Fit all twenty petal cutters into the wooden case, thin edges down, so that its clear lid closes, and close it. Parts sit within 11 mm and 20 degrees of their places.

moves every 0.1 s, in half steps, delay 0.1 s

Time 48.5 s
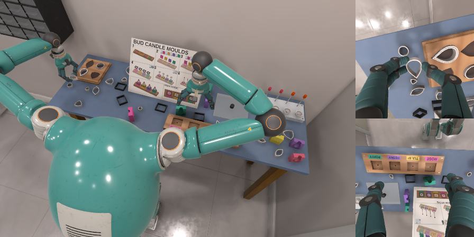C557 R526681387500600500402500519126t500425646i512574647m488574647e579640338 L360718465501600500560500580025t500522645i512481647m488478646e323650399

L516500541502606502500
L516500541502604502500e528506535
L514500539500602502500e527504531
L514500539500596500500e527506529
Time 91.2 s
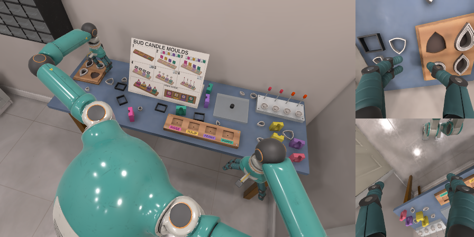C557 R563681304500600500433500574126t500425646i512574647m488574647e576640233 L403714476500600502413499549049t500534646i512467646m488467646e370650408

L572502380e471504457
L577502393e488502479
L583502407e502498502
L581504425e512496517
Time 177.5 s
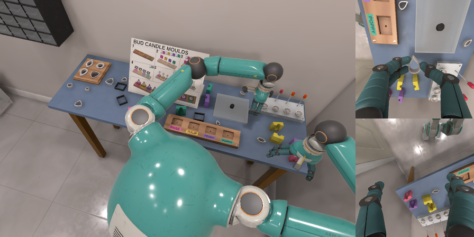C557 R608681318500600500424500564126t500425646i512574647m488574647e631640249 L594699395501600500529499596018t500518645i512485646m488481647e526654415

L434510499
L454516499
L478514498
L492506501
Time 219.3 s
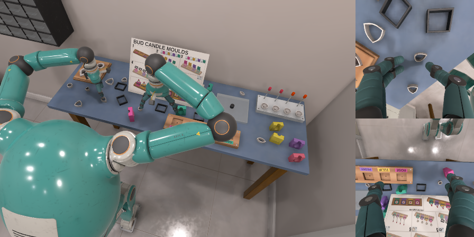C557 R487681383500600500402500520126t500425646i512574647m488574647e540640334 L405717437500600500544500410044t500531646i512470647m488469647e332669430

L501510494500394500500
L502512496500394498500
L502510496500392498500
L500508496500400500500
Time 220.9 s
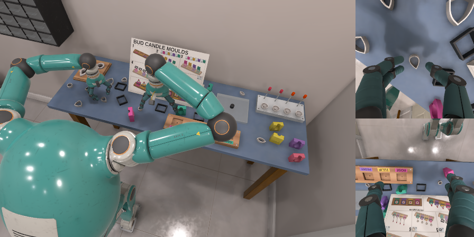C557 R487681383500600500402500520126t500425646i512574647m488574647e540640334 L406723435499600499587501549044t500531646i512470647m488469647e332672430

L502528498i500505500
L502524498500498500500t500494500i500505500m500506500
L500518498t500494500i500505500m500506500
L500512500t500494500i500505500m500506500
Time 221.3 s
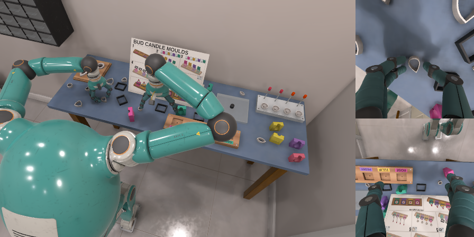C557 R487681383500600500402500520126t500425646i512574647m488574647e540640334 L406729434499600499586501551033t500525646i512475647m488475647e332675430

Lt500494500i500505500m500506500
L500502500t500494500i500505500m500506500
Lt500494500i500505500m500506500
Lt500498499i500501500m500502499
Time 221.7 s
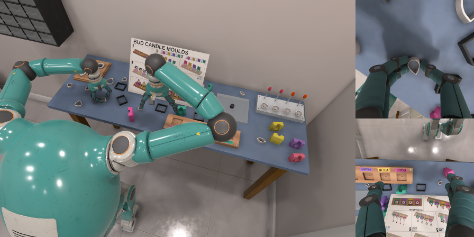C557 R487681383500600500402500520126t500425646i512574647m488574647e540640334 L406730434499600499586501551020t500518646i512480647m488482647e332676430

Lt500495498i500503499m500504498
Lt500491496i500506498m500507497
Lt500490496i500507497
Lt500490496i500507497m500508497
L500498500i500507498
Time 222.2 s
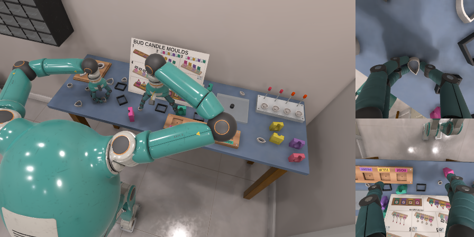C557 R487681383500600500402500520126t500425646i512574647m488574647e540640334 L406730434499600499586501551018t500517646i512481647m488483647e332676430

L500482500
L500462500500502500500
L500454500500520500500e500468502
L502456500500544500500
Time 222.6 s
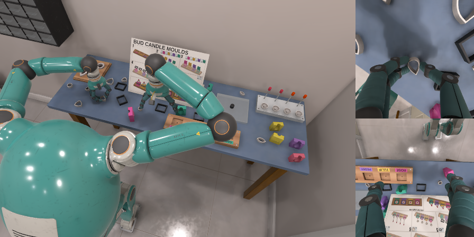C557 R487681383500600500402500520126t500425646i512574647m488574647e540640334 L406726434499600499586501550018t500517645i512481647m488483647e332674430

L502460502500570500500
L500462502500594500500
L500462502500604500500
L502462502500606500500
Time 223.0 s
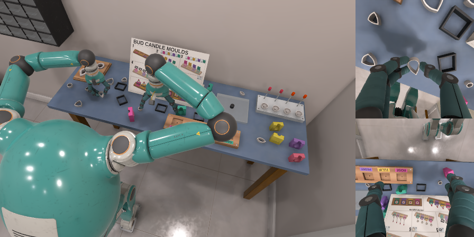C557 R487681383500600500402500520126t500425646i512574647m488574647e540640334 L406717434499600500600501504018t500517645i512481647m488483647e333669430

L502462502500608502500
L502462502500608502500e504460500
L502462504500608502500e500454498
L504464504500604500500
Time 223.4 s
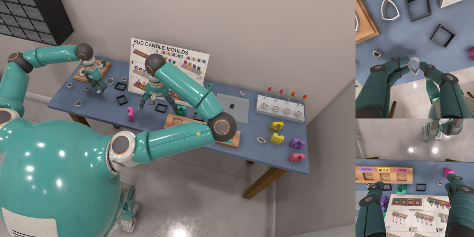C557 R487681383500600500402500520126t500425646i512574647m488574647e540640334 L407709435499600500573501431018t500517645i512481647m488483647e334663431

L505468506500592500500
L507474507500578500500e512506503
L511484513500556500500
L514494517500536500500
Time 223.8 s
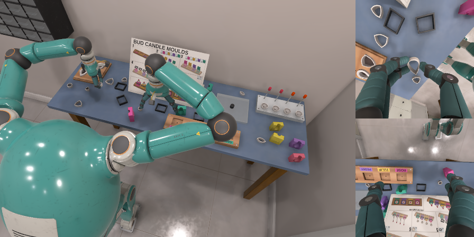C557 R487681383500600500402500520126t500425646i512574647m488574647e540640334 L408702436500600501513501401018t500517645i512481647m488483647e335660431

L509498513500518498500
L505504506499506492500
L498508502500500482500
L496510500499500474500
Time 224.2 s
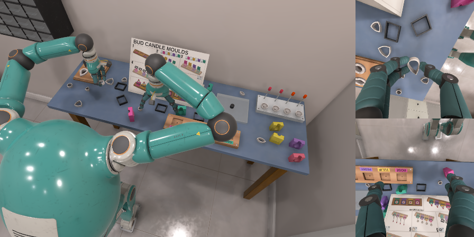C557 R487681383500600500402500520126t500425646i512574647m488574647e540640334 L410702439503600500496500400018t500517645i512481647m488483647e336661431

L494514501498500464500
L496518500498500458500
L494520501499500454500
L496522498499500452500
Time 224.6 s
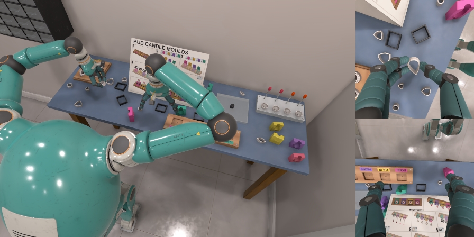C557 R487681383500600500402500520126t500425646i512574647m488574647e540640334 L410705439527596499497500400018t500517645i512481647m488483647e323668428

L496524500497500452500
L496524500497500454500
L496524500497500454500
L496524498499502452500
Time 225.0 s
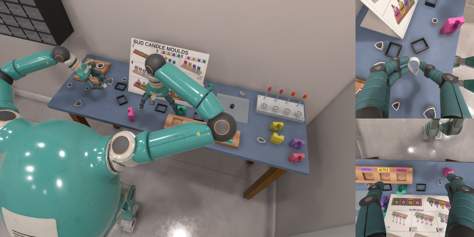C557 R487681383500600500402500520126t500425646i512574647m488574647e540640334 L410709439558581499497500400018t500517645i512481647m488483647e306679419

L496524500499502452500
L498524500497500452500
L498526500497500454500e472566449
L498526500499500454500
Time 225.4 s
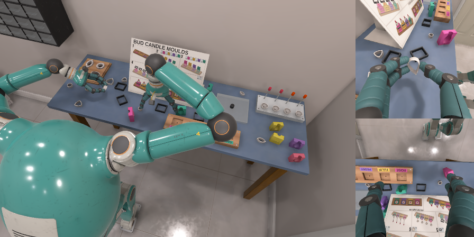C557 R487681383500600500402500520126t500425646i512574647m488574647e540640334 L409713438583556497496500400018t500517645i512481647m488483647e295691408

L498526502499500456500
L500526500498500462500
L500524500499500472500
L500522500500500480500
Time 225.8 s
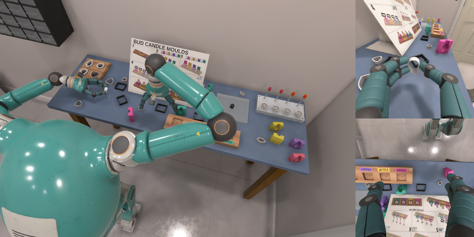C557 R487681383500600500402500520126t500425646i512574647m488574647e540640334 L409718439596528497497500400018t500517645i512481647m488483647e293709396

L500522500501500488500
L500518500
L500514500
L500512500
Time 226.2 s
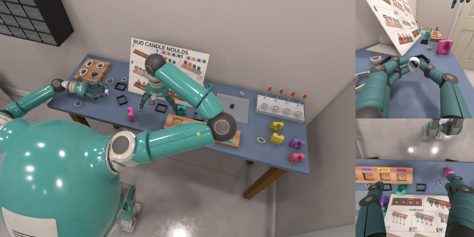C557 R487681383500600500402500520126t500425646i512574647m488574647e540640334 L409722439598518497497500400018t500517645i512481647m488483647e296718391

L500508500
L500506500
L500508500
L500512500
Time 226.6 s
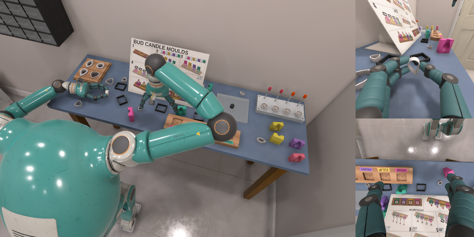C557 R487681383500600500402500520126t500425646i512574647m488574647e540640334 L409724439598518497497501400018t500517645i512481647m488483647e296719391

L500512500
L502510498
L502508498t500491497i500508497m500507498
L500504500
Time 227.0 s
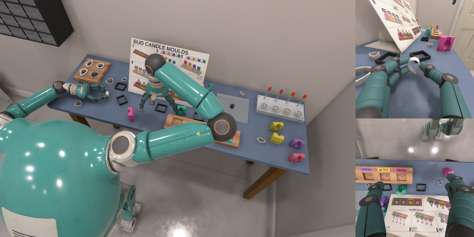C557 R487681383500600500402500520126t500425646i512574647m488574647e540640334 L409727439598518497497500400018t500517645i512481647m488483647e297720390

hold
L500500500
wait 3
L500502500
hold
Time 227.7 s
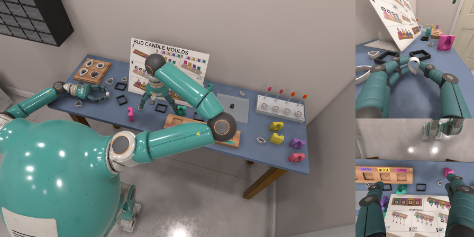C557 R487681383500600500402500520126t500425646i512574647m488574647e540640334 L409727438598518497497500400018t500517646i512481646m488483647e297720390

L500502500
L500502500
L500504500
hold
L500502500
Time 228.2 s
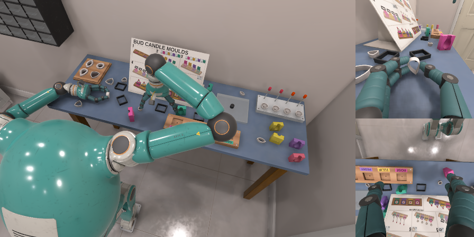C557 R487681383500600500402500520126t500425646i512574647m488574647e540640334 L409728438598518497497500400018t500517646i512481646m488483647e297721389

L500502500
L500500500
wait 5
Li500507498
Lt500496499i500503499m500503499
Lt500501500i500499500m500499500
Lt500502500i500498500m500498500
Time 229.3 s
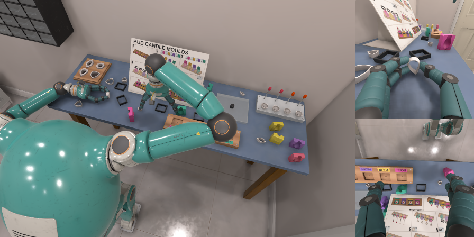C557 R487681383500600500402500520126t500425646i512574647m488574647e540640334 L409728438598518497497500400018t500518646i512481646m488483647e297721389

Lt500503500i500497500m500497500
Lt500503500i500496500m500496500
Lt500509500i500492500m500491500
Lt500516500i500484500m500484500
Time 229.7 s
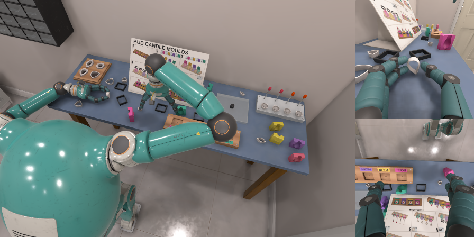C557 R487681383500600500402500520126t500425646i512574647m488574647e540640334 L409728438598518497497500400026t500521646i512477646m488479647e297721389

Li500488500
hold
hold
hold
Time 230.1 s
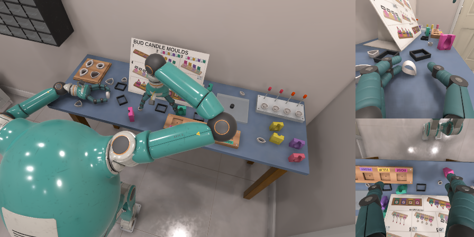C557 R487681383500600500402500520126t500425646i512574647m488574647e540640334 L409728438598518497497500400054t500536646i512465646m488465647e297721389

hold
hold
hold
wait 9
L500500504
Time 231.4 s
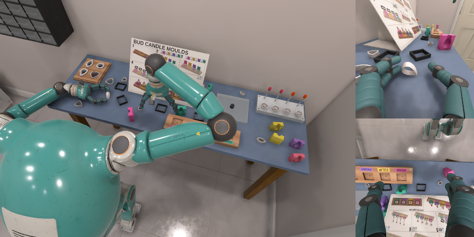C557 R487681383500600500402500520126t500425646i512574647m488574647e540640334 L409728438598518497497500400055t500536646i512464646m488464647e297721389

L501498506
L501496508
L499496508
L488498505498502498500
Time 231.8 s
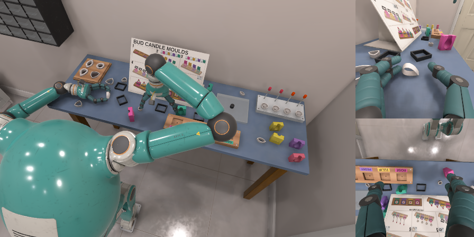C557 R487681383500600500402500520126t500425646i512574647m488574647e540640334 L409728440598518497497500400055t500536646i512464646m488464647e298721390

L478498502
L470498501
L468496501
L472496501
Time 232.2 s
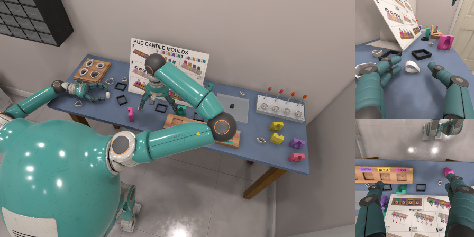C557 R487681383500600500402500520126t500425646i512574647m488574647e540640334 L405727440598517496496500400055t500536646i512464646m488464647e296720389

L480490500
L490486499
L496484498
L502486498
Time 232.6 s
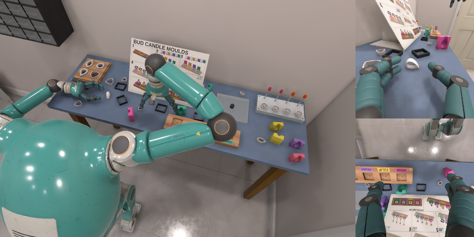C557 R487681383500600500402500520126t500425646i512574647m488574647e540640334 L401725440598517496496500400055t500536646i512464646m488464647e294719387

L506490499
L506490499
L506486499500500502500
L506482499501500508500
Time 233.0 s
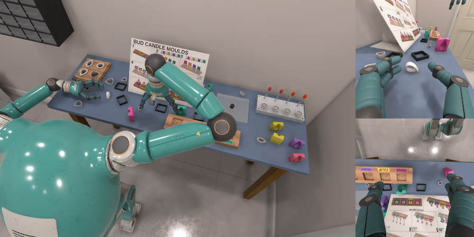C557 R487681383500600500402500520126t500425646i512574647m488574647e540640334 L402723440598517496496499400055t500536646i512464646m488464647e293718388

L508482497502500516500
L506482497501500526500
L506480497502500534500
L506480499502500540500
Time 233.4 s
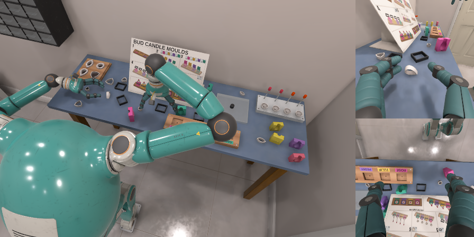C557 R487681383500600500402500520126t500425646i512574647m488574647e540640334 L403719440596528496496500400055t500536646i512464646m488464647e291709393

L506482499501500544500
L504484500501500546500
L504484500501500548500
L506484499501500548500
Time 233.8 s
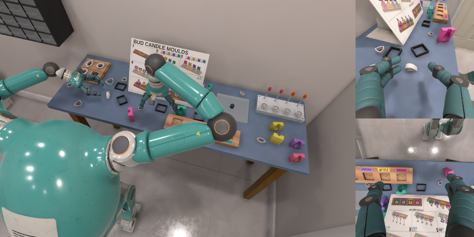C557 R487681383500600500402500520126t500425646i512574647m488574647e540640334 L404716439582557496496500400055t500536646i512464646m488464647e292691405

L506486499503498546500
L506488499503498546500
L506488499501500546500
L508488499501500548500
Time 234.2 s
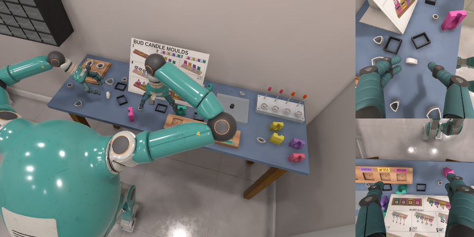C557 R487681383500600500402500520126t500425646i512574647m488574647e540640334 L404714439558581498497500400055t500536646i512464646m488464647e302680416

L506490497501500548500
L506492497503500546500
L506496499503500544500
L504500500502500540500
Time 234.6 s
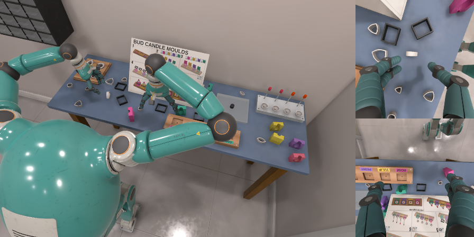C557 R487681383500600500402500520126t500425646i512574647m488574647e540640334 L405712439527596499496500400055t500536646i512464646m488464647e318672426

L504504498501500532500
L502508498500500520500
L500510500501500510500
L500508500501500506500
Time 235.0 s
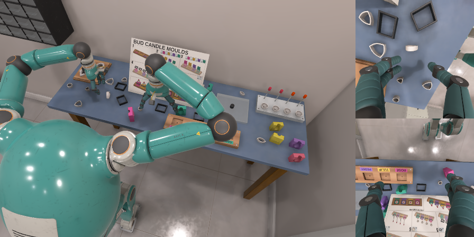C557 R487681383500600500402500520126t500425646i512574647m488574647e540640334 L405713439503600500496500400055t500536646i512464646m488464647e331669430

L500504500
L500502500
L500502500
hold
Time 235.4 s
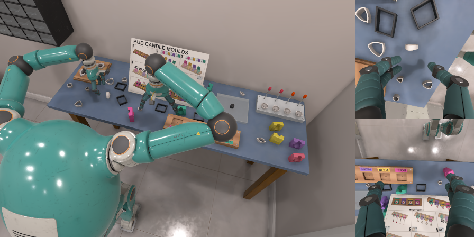C557 R487681383500600500402500520126t500425646i512574647m488574647e540640334 L405714439501600500497500400055t500536646i512464646m488464647e332669430

hold
L500500500500498500500t500498499i500501500m500502499
L500496500500494502500t500494499i500504500m500504499
L500492500500484502500t500498500i500501500m500501500
L502488500500472502500t500496500i500504500m500503500e506480501
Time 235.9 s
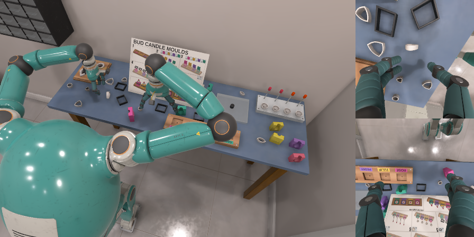C557 R487681383500600500402500520126t500425646i512574647m488574647e540640334 L405714439500600500498500400052t500534645i512465646m488466646e332669430

L504484502500456504500t500501500i500501500m500501500e508460501
L504482504500444504500e512460501
L507484507502440504500t500502500
L511490511502438504500
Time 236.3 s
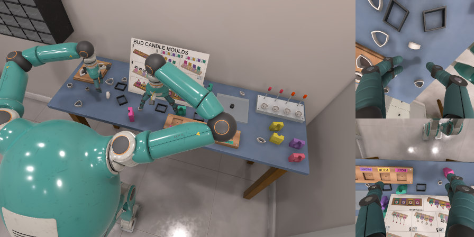C557 R487681383500600500402500520126t500425646i512574647m488574647e540640334 L406710439497600500528501404048t500533645i512467646m488467646e334662431

L511502511503436506500
L509510509505436506500
L507516507507436505500
L505518506507436505500
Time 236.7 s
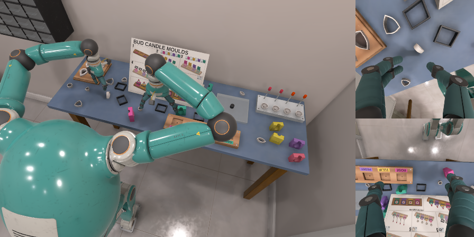C557 R487681383500600500402500520126t500425646i512574647m488574647e540640334 L408710442493600500569505427049t500534645i512467646m488467646e338661431

L504520502507436505500
L504522502506438503500
L502522502506442503500
L500520502506450503500
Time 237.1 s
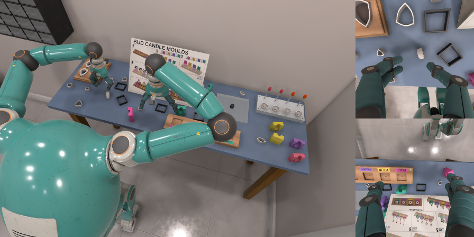C557 R487681383500600500402500520126t500425646i512574647m488574647e540640334 L408714442489599501594511467049t500534645i512467646m488467646e341662432

L500516500504464504500
L502514500502478502500
L502510500
hold
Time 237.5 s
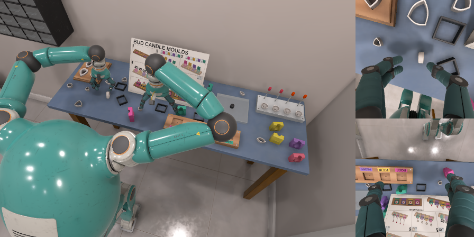C557 R487681383500600500402500520126t500425646i512574647m488574647e540640334 L408718442486599501599514494049t500534645i512467646m488467646e343664432

L498502500500500500500
hold
hold
hold
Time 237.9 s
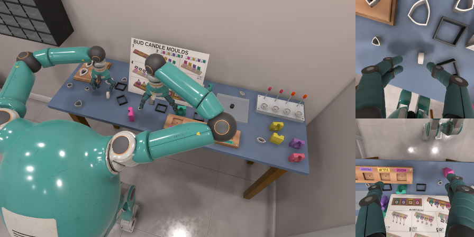C557 R487681383500600500402500520126t500425646i512574647m488574647e540640334 L408719442486599501599514496049t500534645i512467646m488467646e342665432

hold
L500510502
L500520504
L500528502
L500530500
L498524500
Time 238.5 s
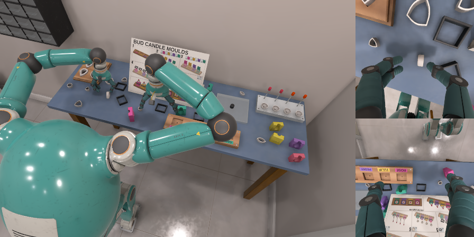C557 R487681383500600500402500520126t500425646i512574647m488574647e540640334 L408723443486599501599514495049t500534645i512467646m488467646e342666432

L498514502
L496508500
L494504501
L490502501
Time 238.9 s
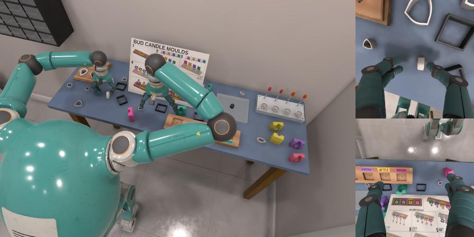C557 R487681383500600500402500520126t500425646i512574647m488574647e540640334 L408726443486599501599514495049t500534645i512467646m488467646e342668432

L490500501
L492496499
L492494499
L492494501
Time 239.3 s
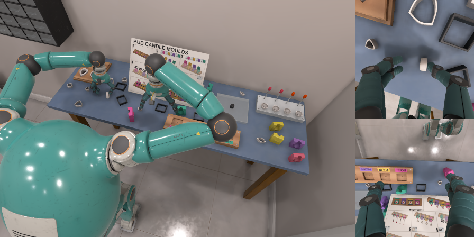C557 R487681383500600500402500520126t500425646i512574647m488574647e540640334 L406726443486599501599514495049t500534645i512467646m488467646e340668432

L490496501
L490496501
L490496501
L490498501
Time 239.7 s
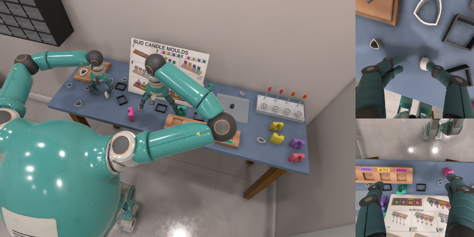C557 R487681383500600500402500520126t500425646i512574647m488574647e540640334 L404725443486599501599514495049t500534645i512467646m488467646e338668431

L490500499
L490500501
L490500501
L490500501
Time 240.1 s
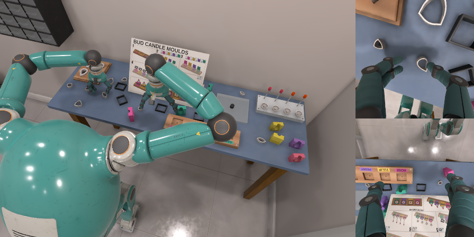C557 R487681383500600500402500520126t500425646i512574647m488574647e540640334 L402725443486599501599514495049t500534645i512467646m488467646e336668431

L490500499
L492496499
L494492501e494488499
L496482500501500492500
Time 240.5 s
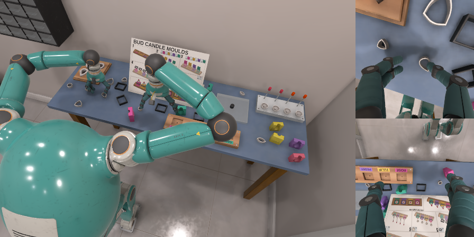C557 R487681383500600500402500520126t500425646i512574647m488574647e540640334 L400725443486599501599514495049t500534645i512467646m488467646e334667431

L496474500501500486500
L498482500499500486500
L498492500499500488500
L500498500499500490500
